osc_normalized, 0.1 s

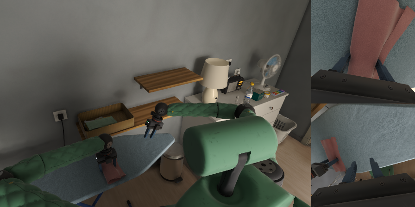R 753 -153 90, 0 43 -90, 0 -90 -43, 39. L 713 146 -1, 0 0 -100, 0 -100 0, 74. Base. Camera -119 344 975, 72 -45 -53, -50 -86 4

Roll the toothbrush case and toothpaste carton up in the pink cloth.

[0.000, 0.000, 0.000, 0.000, 0.000, 0.000, 0.29, 0.000, -0.003, -0.002, 0.000, 0.000, 0.000, -0.29, 0.000, 0.000, 0.000]
